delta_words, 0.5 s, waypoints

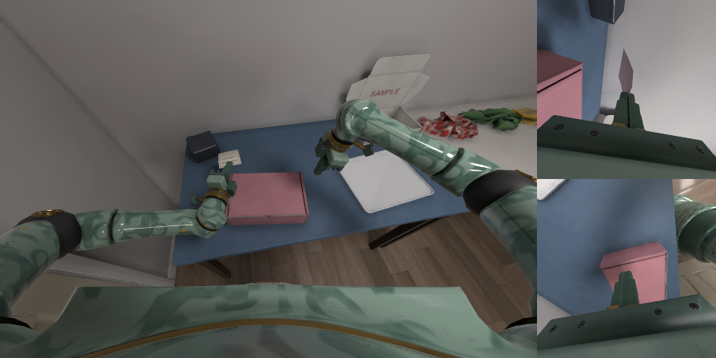R 163 466 359, -20 98 0, 2 0 -100, 0. L -133 476 388, 13 11 99, -6 -99 12, 0. Base. Head 0 55. Camera 653, 0 82 57, 100 0 0

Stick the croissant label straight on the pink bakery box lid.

R right 0 open 1 L right 100 down 16 near 85 tipaway 2 cw 14 tipleft 1 close 1 B500500500 E500500
